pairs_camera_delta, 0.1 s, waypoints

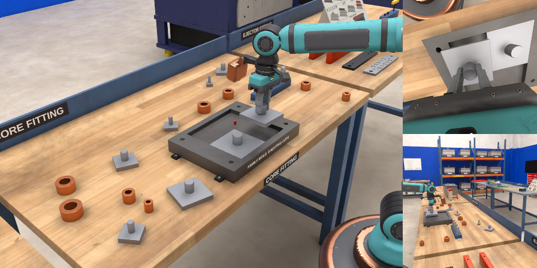R 198 -85 1377, -2 88 47, -68 34 -65, 29. Camera 1619, -2 -86 -51

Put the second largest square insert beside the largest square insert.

position x=+0 y=+29 z=+3 rotation rx=-0.1 ry=-0.6 rz=-0.2 grip=-29
